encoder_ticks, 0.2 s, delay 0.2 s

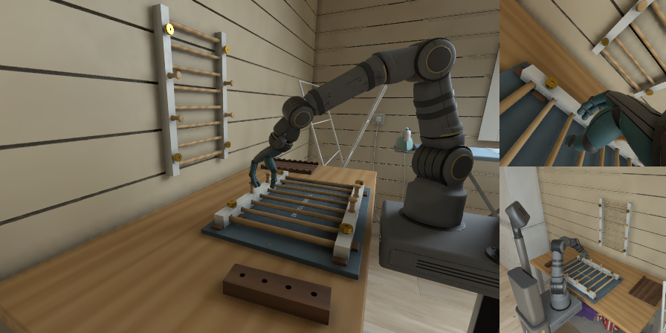R joints -42 14 -13 104 -25 40 54, 480 192 94, -11 1 -99, 98 -15 -11, 38, tips 13 14 104, 20 65 105, 5 64 106. Torso joints 493. Base. Camera 209 790 309, 46 -86 -24, -88 -47 0
1575,2213,1898,3234,1767,2499,2665,38,13,14,104,20,65,105,5,64,106,493,0,0,2048

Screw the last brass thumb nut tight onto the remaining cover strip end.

1821,2359,2135,3027,2065,2475,1939,38,13,14,104,20,65,105,5,64,106,493,0,0,2048
